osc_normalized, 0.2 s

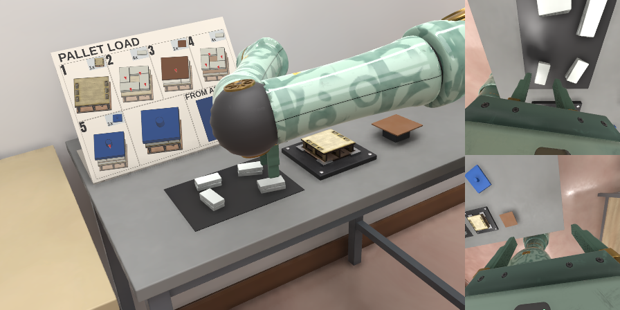R 425 -181 345, 0 0 -100, 0 -100 0, 110. L 390 379 57, 0 0 -100, 97 -25 0, 44. Camera -325 794 539, 79 -37 -48, -47 -88 -9

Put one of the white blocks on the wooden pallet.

[0.000, 0.000, 0.000, 0.000, 0.000, 0.000, -1.00, -0.012, -0.001, -0.065, 0.000, 0.000, 0.000, 0.20]
